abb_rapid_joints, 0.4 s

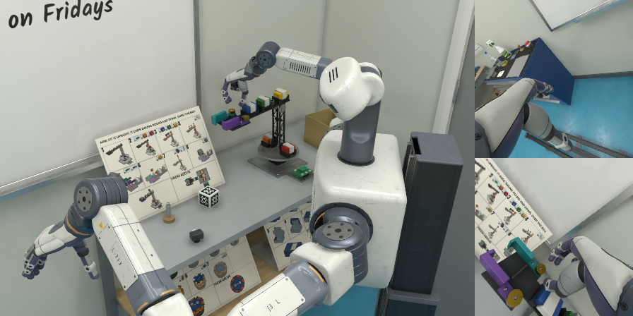R joints 52 105 -45 92 90 -57 10, 445 -657 309, 7 -6 -100, 95 -31 8, 33, tips 14 23 124, 24 71 125, 6 71 125, -10 41 66, -22 39 60. L joints 80 55 -52 100 65 -91 36, 599 309 332, 0 0 -100, -100 0 0, 96, tips 15 12 123, 21 -106 124, 4 -106 125, -13 -107 122, -28 -104 102. Torso joints 632. Base. Camera 121 1047 1039, 16 -86 -48, -98 -19 1
T_ROB_R: MoveAbsJ [52.4,105.2,-45.4,91.8,90.4,-56.7,10.5], vmax, fine, tool0;
T_ROB_R: g_MoveTo 32.9;
T_ROB_R: Set_thumb [13.7,22.8,124.2];
T_ROB_R: Set_index [23.6,70.7,125.4];
T_ROB_R: Set_middle [6.4,70.8,125.0];
T_ROB_R: Set_ring [-9.9,40.7,65.7];
T_ROB_R: Set_little [-21.5,38.9,59.7];
T_ROB_L: MoveAbsJ [79.9,55.4,-52.4,99.8,65.2,-90.5,35.7], vmax, fine, tool0;
T_ROB_L: g_MoveTo 96.0;
T_ROB_L: Set_thumb [15.1,12.0,123.1];
T_ROB_L: Set_index [21.1,-105.6,124.2];
T_ROB_L: Set_middle [4.0,-106.2,125.3];
T_ROB_L: Set_ring [-12.5,-106.9,121.5];
T_ROB_L: Set_little [-28.1,-104.4,102.2];
Set_torso [632.1];
Set_base [0.0,0.0,0.0];

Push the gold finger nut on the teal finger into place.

T_ROB_R: MoveAbsJ [48.3,104.3,-41.0,96.7,75.8,-62.5,37.6], vmax, fine, tool0;
T_ROB_R: g_MoveTo 33.2;
T_ROB_R: Set_thumb [15.0,22.2,124.2];
T_ROB_R: Set_index [23.6,70.8,125.4];
T_ROB_R: Set_middle [6.4,70.9,125.0];
T_ROB_R: Set_ring [-9.9,40.7,65.5];
T_ROB_R: Set_little [-20.9,39.0,59.0];
